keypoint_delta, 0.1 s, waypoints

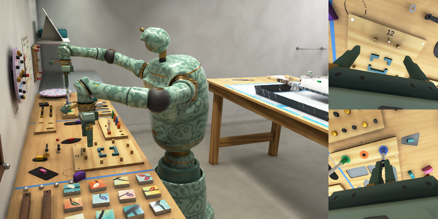R -596 402 1862, 0 100 1, -32 -1 95, 9. L -299 469 1148, 0 100 -1, -40 0 92, 110. Base. Camera 557, 1 28 96, 100 -3 0

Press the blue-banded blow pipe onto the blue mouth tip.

R501512501496501508502501490 L500500500501499501501500501 B500500500
